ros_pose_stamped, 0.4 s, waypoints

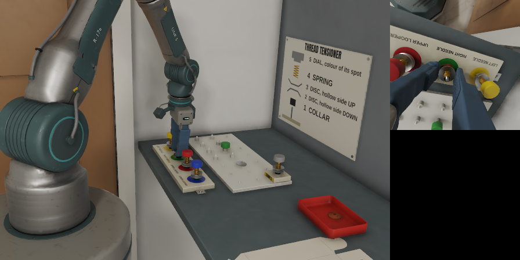R 547 -60 41, 9 8 -99, 75 65 12, 31. Base. Camera -549 -507 517, 89 32 -33, 34 -94 2
pose: {position: {x: 0.5470, y: -0.0598, z: 0.0405}, orientation: {x: 0.417, y: 0.907, z: 0.055, w: 0.025}}
gripper: {position: 0.0306}
base: {forward: 0.0000, left: 0.0000, turn_left: 0.000}

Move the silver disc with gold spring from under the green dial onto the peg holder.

pose: {position: {x: 0.5495, y: -0.0612, z: 0.0779}, orientation: {x: 0.417, y: 0.907, z: 0.055, w: 0.025}}
gripper: {position: 0.0251}
base: {forward: 0.0001, left: 0.0000, turn_left: 0.000}
